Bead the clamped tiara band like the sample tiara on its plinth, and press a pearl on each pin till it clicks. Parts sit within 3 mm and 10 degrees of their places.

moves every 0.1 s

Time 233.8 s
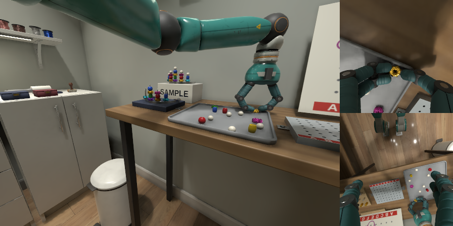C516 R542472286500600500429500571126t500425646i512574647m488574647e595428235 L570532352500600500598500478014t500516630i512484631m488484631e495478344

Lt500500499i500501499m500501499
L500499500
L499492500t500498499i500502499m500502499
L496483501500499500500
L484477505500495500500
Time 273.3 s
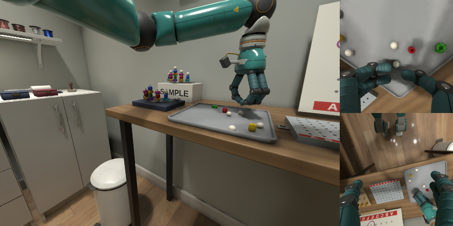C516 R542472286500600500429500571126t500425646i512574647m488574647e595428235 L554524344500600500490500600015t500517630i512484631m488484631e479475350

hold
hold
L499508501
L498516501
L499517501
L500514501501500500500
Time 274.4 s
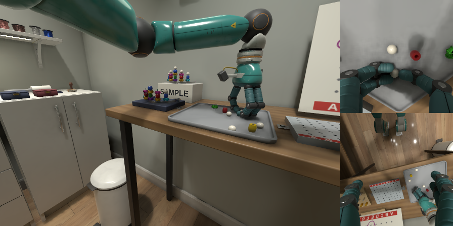C516 R542472286500600500429500571126t500425646i512574647m488574647e595428235 L554533344501600500490500600007t500512630i512488631m488488631e479479350

Lt500502500i500499500m500505500
Lt500500499i500501499m500501499
L499500501t500499498
L494494503500501500500t500497498i500503499m500500499
L487486505500502500500i500502500
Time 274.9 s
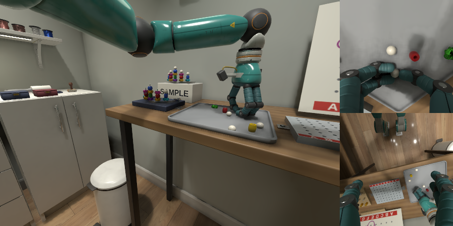C516 R542472286500600500429500571126t500425646i512574647m488574647e595428235 L552532345500600500491500600006t500512629i512489630m488490630e477478350

L475480509500503500500
L463477514500505500500
L454475518500505500500t500499500i500502499
L448475520499505501500
L446477521499506501500
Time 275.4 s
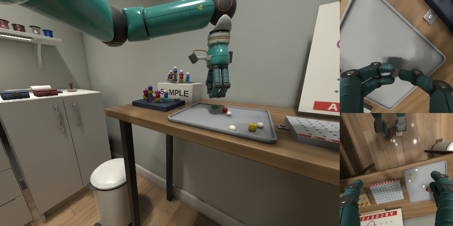C516 R542472286500600500429500571126t500425646i512574647m488574647e595428235 L535521352501600501498499600005t500512629i512489631m488490630e457470353

L446479522500506500500
L445480522500506500500
L444481521500505501500
L447484520500505501500
L452488519500505500500
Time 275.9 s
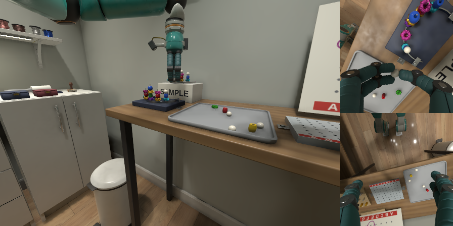C516 R542472286500600500429500571126t500425646i512574647m488574647e595428235 L501509365501600500510500600005t500512629i512489631m488490630e429458345

L462494516500505500500
L473500511500504501500
L486502506
hold
hold
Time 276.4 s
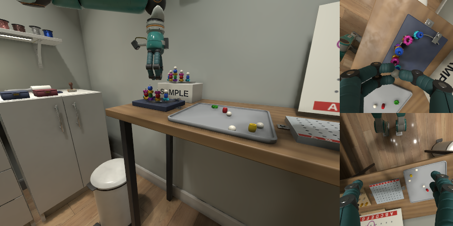C516 R542472286500600500429500571126t500425646i512574647m488574647e595428235 L489508370500600500515500599005t500512629i512489631m488490630e420453340

hold
L500509500
L500517500
L500517500
L500514501
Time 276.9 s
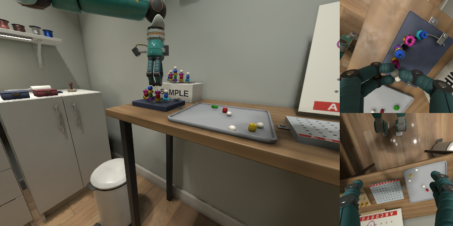C516 R542472286500600500429500571126t500425646i512574647m488574647e595428235 L489514370500600500515500599005t500512629i512489631m488490630e420453340

L500511500
L500508500
L500504500t500499500i500501500
Lt500501500i500499500m500499500
Lt500502500i500498500m500497500
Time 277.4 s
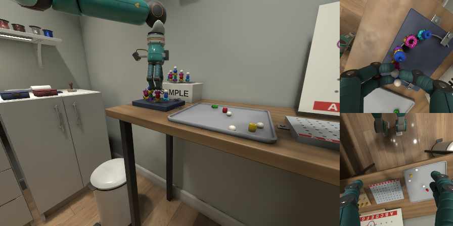C516 R542472286500600500429500571126t500425646i512574647m488574647e595428235 L489517370500600500515500599007t500513630i512489631m488490631e420454340

L500500500t500504500i500496500m500496500
Lt500504500i500496500m500496500
Lm500497500
Lm500498500
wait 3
L500498500
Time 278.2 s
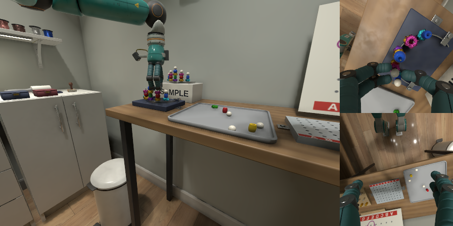C516 R542472286500600500429500571126t500425646i512574647m488574647e595428235 L489517370500600500515500599015t500517630i512484631m488485631e420454340

L500496499t500495500i500505500m500504500
Lt500494500m500505500
Li500506500m500505500
Lt500496500i500506500m500505500
Lt500497500i500506500m500505500
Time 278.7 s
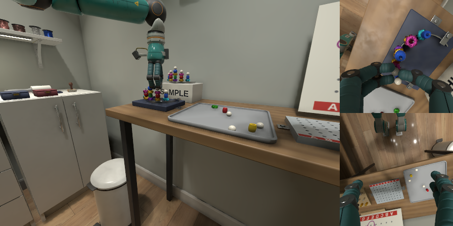C516 R542472286500600500429500571126t500425646i512574647m488574647e595428235 L489516370500600500515500599004t500511630i512490632m488490631e420454340

L500500500t500502500i500500499m500505500
Lt500500499i500503498m500500499
Lt500497498i500504497m500500499
Lt500497498
L500502500i500503498
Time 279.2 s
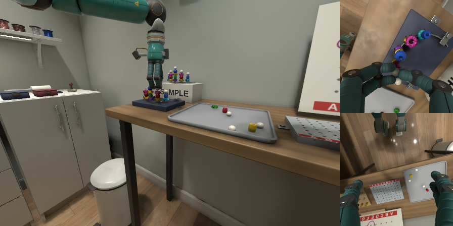C516 R542472286500600500429500571126t500425646i512574647m488574647e595428235 L489516370500600500515500599003t500512629i512491632m488492630e420454340

L500505500
L500508500
L500510500i500503499
L500511500t500498500m500501501
L500512500
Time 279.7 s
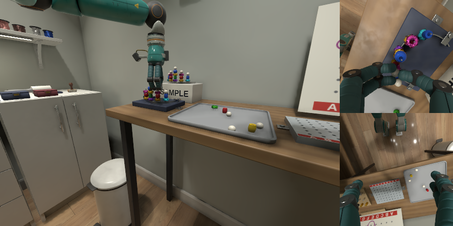C516 R542472286500600501429500571126t500425646i512574647m488574647e595428235 L489517370501600501515499599002t500511628i512492630m488493628e420454340

Lt500497500i500503500m500501501
L499511501
hold
hold
L499505500
L499500500
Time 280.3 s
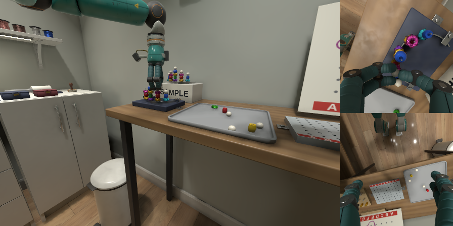C516 R542472286500600500429500571126t500425646i512574647m488574647e595428235 L489517370501600500515500599002t500511628i512492630m488493628e420454340

L499497500
L500495500
L500495500t500498499i500503498
Lt500497499i500504498m500502500
Lm500503499
hold
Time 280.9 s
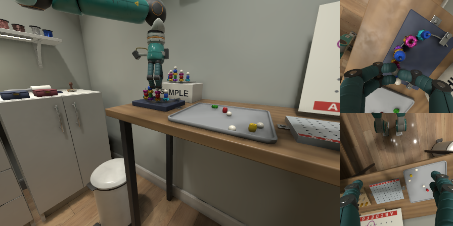C516 R542472286500600500429500571126t500425646i512574647m488574647e595428235 L489516370500600500515500599001t500511630i512492631m488493631e420454340

Lt500497498
Lt500499498i500501498m500500498
Lt500503499i500496499m500495499
Lt500506500i500492499m500492499
Lt500506500i500492500m500492500
Li500492500m500492500
Lm500493500
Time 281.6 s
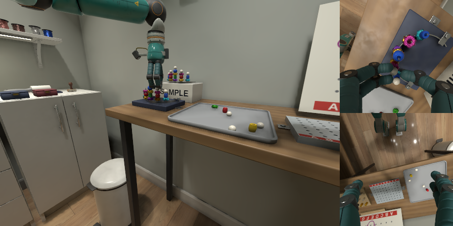C516 R542472286500600500429500571126t500425646i512574647m488574647e595428235 L489515370500600500515500599014t500516629i512485631m488486630e420454340

Li500498500m500497500
Li500501500m500501500
hold
hold
hold
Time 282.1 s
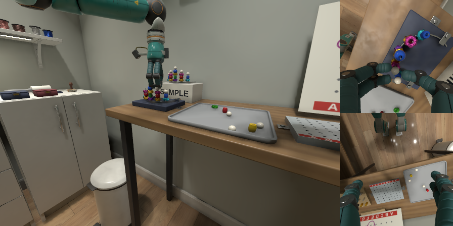C516 R542472286500600500429500571126t500425646i512574647m488574647e595428235 L489515370500600500515500599016t500517629i512484631m488484630e420454340

L503490498500501500500
L508480495500503500500
L523482488500507500500
L539490481500511500500e529513517
L547499477500513500500
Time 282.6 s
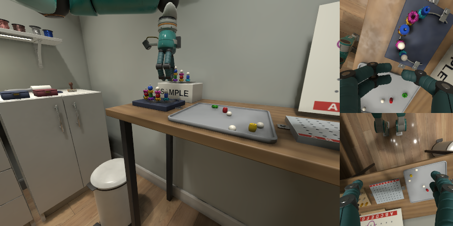C516 R542471286500600500429500571126t500425646i512574647m488574647e595428235 L499508365500600500525500597016t500517629i512484631m488484630e427457344

L549505476500513500500
L548510475500513500500
L548513476500513500500
L547516477500513500500
L546517477500513500500
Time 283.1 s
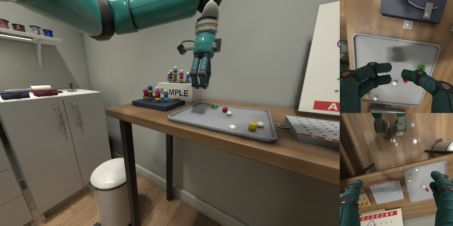C516 R542471286500600500429500571126t500425646i512574647m488574647e595428235 L528515350500600500551500586016t500517629i512484631m488484630e451467352

L543518478500512500500e543513502
L539519480500511499500
L529518485500509499500
L519516491500507500500
L509510496
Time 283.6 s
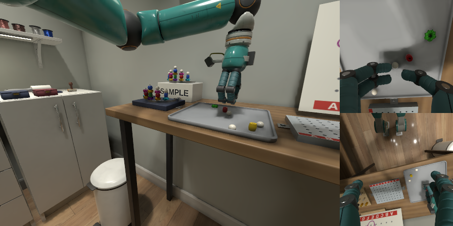C516 R542471286500600500429500571126t500425646i512574647m488574647e595428235 L543523342500600500565500576016t500517629i512484631m488484630e470474352

L502503499500501499500
hold
hold
L500508499
L500516499
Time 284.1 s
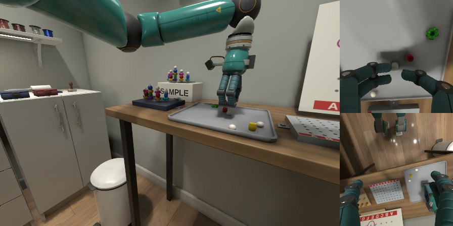C516 R542471286500600500429500571126t500425646i512574647m488574647e595428235 L544525342501600500565500576016t500517629i512484631m488484630e470475352

L500517499
L500514500
L500511500
L500507500
L500504500
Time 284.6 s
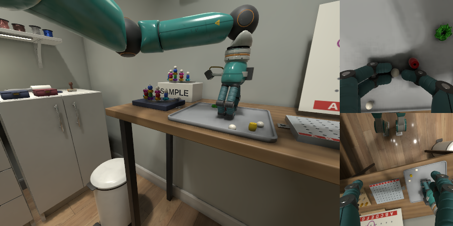C516 R542471286500600500429500571126t500425646i512574647m488574647e595428235 L544532342501600500565500576016t500517629i512484630m488484630e469478352

hold
hold
Lt500495500i500505500m500505500
hold
Li500505500m500505500
Lt500497500i500505500m500505500
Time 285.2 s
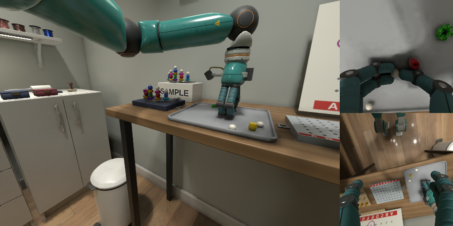C516 R542471286500600500429500571126t500425646i512574647m488574647e595428235 L544532342501600500565500576007t500513629i512489630m488489630e469478352

Lt500502500i500500501m500505500
Lt500500499i500500499m500500499
Li500500499
Lt500498499m500499500
L500495500t500498499i500501500m500501500
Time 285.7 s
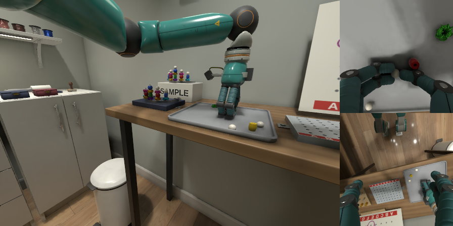C516 R542471286500600500429500571126t500425646i512574647m488574647e595428235 L544532342501600500565500576006t500513629i512489630m488490630e469478352

L499487500
L492479504
L481473509500499500500i500502500
L470470515500498500500
L462472519500498501500
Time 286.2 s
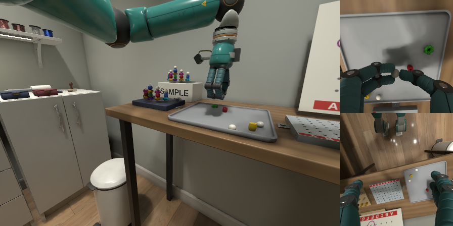C516 R542471286500600500429500571126t500425646i512574647m488574647e595428235 L534519347501600500564499577006t500513629i512490631m488490630e462472353

L456475521500498501500t500498500
L454477522499498500500
L453479523499498500500
L453482524500498500500
L453483524500498501500
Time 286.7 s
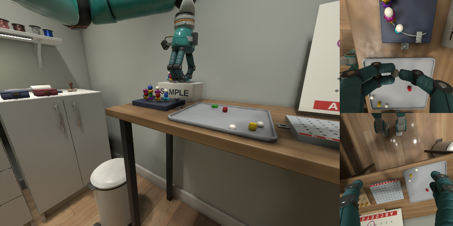C516 R542471286500600500429500571126t500425646i512574647m488574647e595428235 L508508359501600500561500579005t500512629i512490631m488490630e437462349

L452484524500498501500
L453487524500498500500
L455490523500498500500
L462495519500498501500
L472501514500498501500
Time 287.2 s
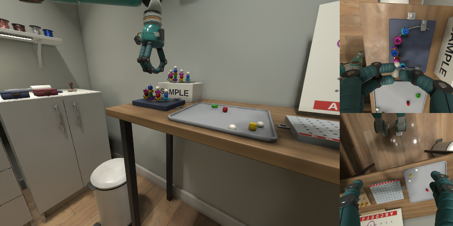C516 R542471286500600500429500571126t500425646i512574647m488574647e595428235 L487502370500600500558500582005t500512629i512490631m488490630e419451339

L483503509
hold
hold
L500500500
hold
L500505500503500499500
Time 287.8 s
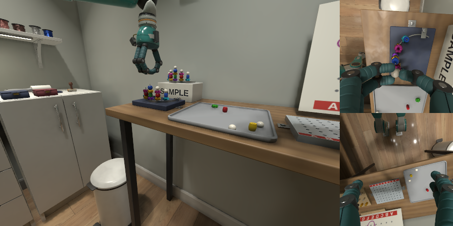C516 R542471286500600500429500571126t500425646i512574647m488574647e595428235 L482503373500600499557500582005t500512629i512490631m488490630e416449336

L500513500506500497500
L499517500506499497500
L500516500
L500513500501500500500
L500510500
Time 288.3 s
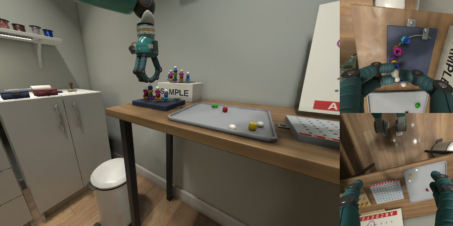C516 R542471286500600500429500571126t500425646i512574647m488574647e595428235 L482511373503600507557493582005t500512629i512490631m488490630e414447334

L500506500t500499500
Lt500500499i500501500m500501500
Lt500502500i500498500m500498500
Lt500503500i500497500m500497500
Lt500504500i500495500m500495500
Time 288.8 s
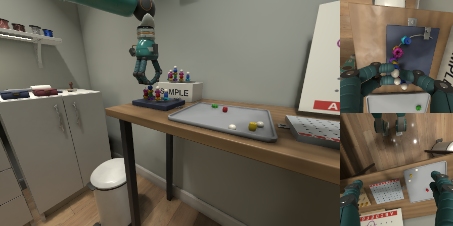C516 R542471286500600500429500571126t500425646i512574647m488574647e595428235 L482512373503600507557493582009t500514630i512488631m488489630e414447334

hold
Lt500501500m500497500
hold
hold
hold
L500498500496500501500
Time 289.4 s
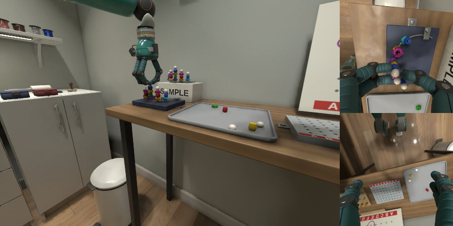C516 R542471286500600500429500571126t500425646i512574647m488574647e595428235 L482512373503600506557493582015t500517630i512485631m488485631e414447334

L500496500493500503500t500495500i500505500m500504500
Lt500494500m500505500
L500499499498500501500i500505500m500505500
Lt500496500i500506500m500505500
L500500500t500501500i500506500m500505500
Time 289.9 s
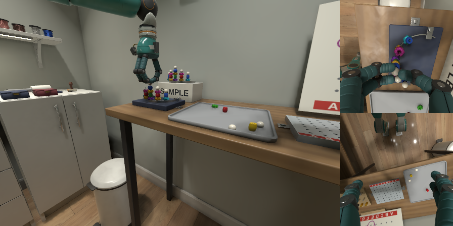C516 R542471286500600500429500571126t500425646i512574647m488574647e595428235 L482511372500600500557500582004t500511630i512491631m488491631e416449336

Li500506499m500505500
Lt500498498i500501498m500501499
Lt500495497i500501498m500501498
hold
L500503500i500503498m500503498
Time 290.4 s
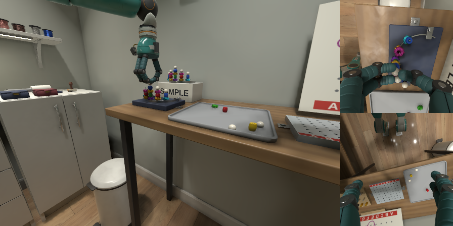C516 R542471286500600500429500571126t500425646i512574647m488574647e595428235 L482511373500600500557500582003t500511629i512492631m488491630e416449336

L500505500
L500508500
L500511500t500496499
L500513500
L500513500
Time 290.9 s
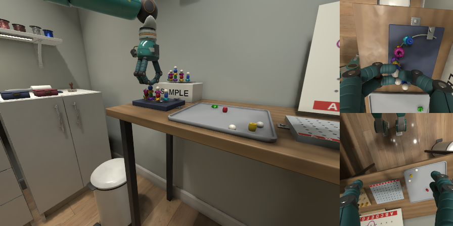C516 R542471286500600501429500571126t500425646i512574647m488574647e595428235 L482513373501600501556499583002t500511628i512492628m488492630e416450337

hold
hold
L500506500
L500500500
L500497500
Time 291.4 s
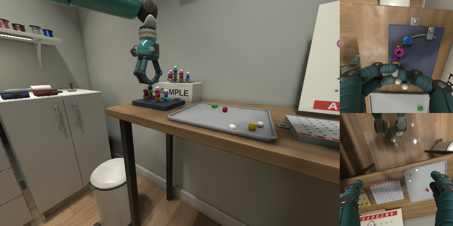C516 R542471286500600500429500571126t500425646i512574647m488574647e595428235 L482512373500600500557500582002t500511629i512492629m488492631e416450336

L500495499
L500495499
hold
Lt500497498i500504498
hold
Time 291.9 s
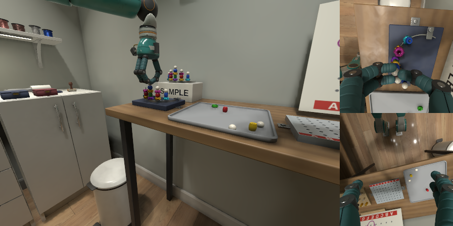C516 R542471286500600500429500571126t500425646i512574647m488574647e595428235 L482511372500600500557500582002t500511630i512492631m488491632e416450336

Lt500498498i500503498m500502498
Lt500499499i500501499m500501499
Lt500501500i500499500m500499500
Lt500502500i500497500m500497500
Lt500504500i500496499m500496499
Lt500505500i500494499m500495499
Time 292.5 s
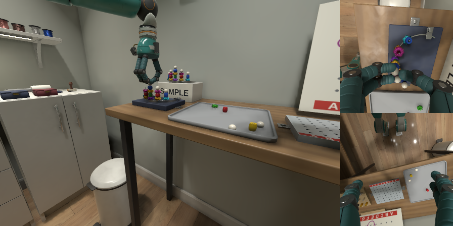C516 R542471286500600500429500571126t500425646i512574647m488574647e595428235 L482511373500600500557500582004t500512630i512491631m488490632e416450336

Li500492499m500492499
Lm500495500
Li500497500m500498500
hold
hold
hold
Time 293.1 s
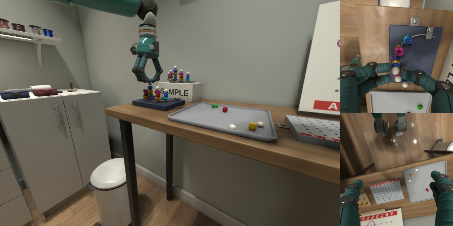C516 R542471286500600500429500571126t500425646i512574647m488574647e595428235 L482511372500600500557500582016t500517630i512484630m488484631e416449336

L503490497500501500500i500501500
L507480492499503501500
L519483479498505502500
L531492466497507503500e520513516
L537500460497508504500e529516520
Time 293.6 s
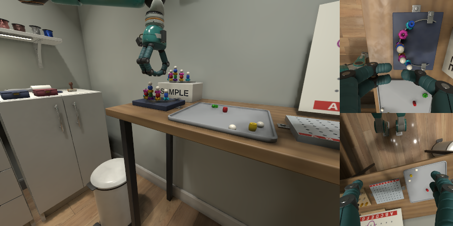C516 R542471286500600500429500571126t500425646i512574647m488574647e595428235 L490504364497600497562504578016t500517630i512484630m488484631e421452340

L539505458497508504500e535518521
L538510458497508504500e540519520
L538512458497508504500e544519518
L538514458497508504500
L537515459497508504500
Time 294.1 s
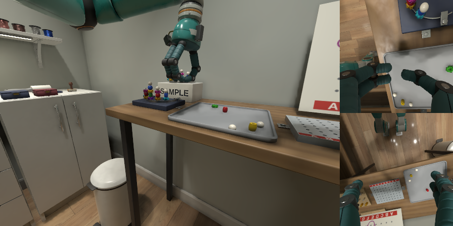C516 R542471286500600500429500571126t500425646i512574647m488574647e595428235 L511509340489599494573512567016t500517630i512484630m488484631e443463351

L537516459498508504500e552510507
L537517459498508504500e554501502
L535518462498508504500e551503499
L531519466498507504500e547508496
L523518474498505503500
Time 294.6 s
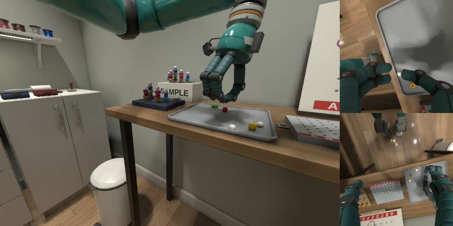C516 R542471286500600500429500571126t500425646i512574647m488574647e595428235 L529519319479598493581521555016t500517630i512484630m488484631e472467352

L515515483499504502500
L507509492
L502503498500501500500
hold
hold
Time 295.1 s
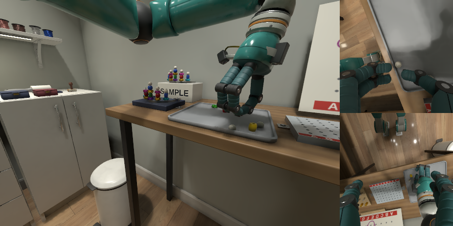C516 R542471286500600500429500571126t500425646i512574647m488574647e595428235 L534523314477597493583524551016t500517630i512484630m488484631e479470350

L499507500
L497515500
L498516500
L499513500
L500510500
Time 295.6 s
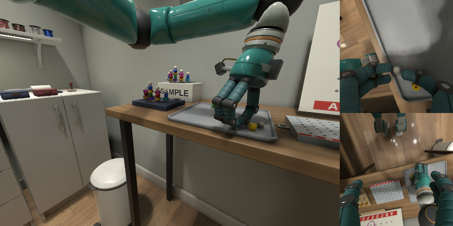C516 R542471286500600500429500571126t500425646i512574647m488574647e595428235 L533529314477597493583523551016t500517630i512484630m488484631e478473350

L500507500t500496500i500504501m500505500
L500504500t500495500
Li500505500m500505500
Lt500496500i500506500m500505500
Lt500497500i500506500m500505501
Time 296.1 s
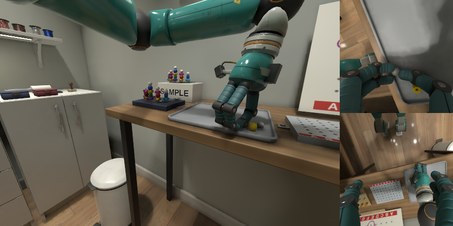C516 R542471286500600500429500571126t500425646i512574647m488574647e595428235 L533531314477597493583523551005t500512630i512491631m488489630e478474350

Lt500502500i500505500m500505501
Li500500499
L500502501500500500500m500505500
Lm500505500
Lt500498499i500501500m500500501
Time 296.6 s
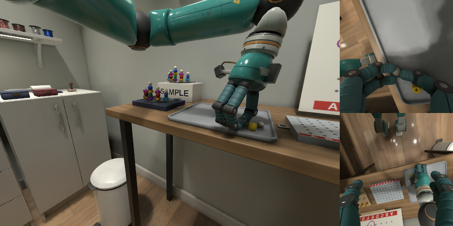C516 R542471286500600500429500571126t500425646i512574647m488574647e595428235 L533531314477597493583523551004t500514630i512492630m488494629e478474351

L500500500t500497498i500503499m500499500
L500493500
L499484501
L490477511
L480475522t500498500
